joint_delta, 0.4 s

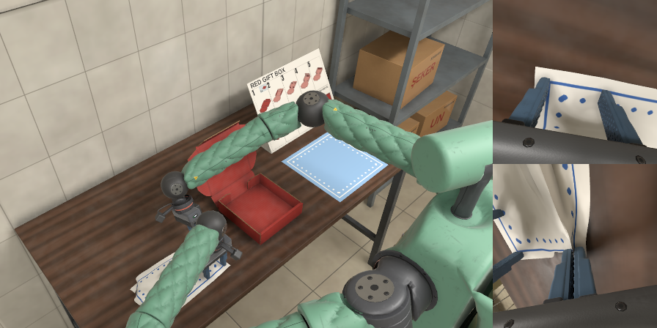R joints 93 -1 -111 74 -55 79 -22, 702 249 23, -45 2 -90, 89 -3 -45, 2. L joints 72 64 -86 128 76 -85 66, 582 279 13, 0 0 -100, -2 100 0, 59. Torso joints 609. Base. Camera -81 777 1214, 53 -51 -68, -70 -72 0

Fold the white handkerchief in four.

R509498494500478486503503 L497499497498496503500500 B500500500
